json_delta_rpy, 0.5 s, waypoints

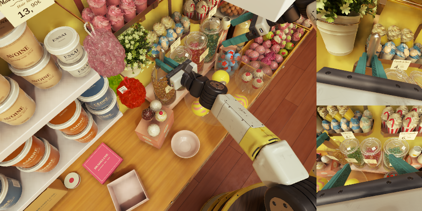R 511 -638 358, 75 2 -67, 3 -100 0, 110. L 716 -432 332, 91 -38 -17, -39 -92 -2, 16. Camera 448 10 934, 28 -38 -88, -89 -44 -9

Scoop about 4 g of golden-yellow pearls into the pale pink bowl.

{"right": {"position": {"x": -0.2, "y": -0.4, "z": -0.1}}, "left": {"position": {"x": 5.5, "y": -8.3, "z": -4.0}, "rotation": {"roll": 7.3, "pitch": 9.0, "yaw": 0.8}, "grip": 0.00}}
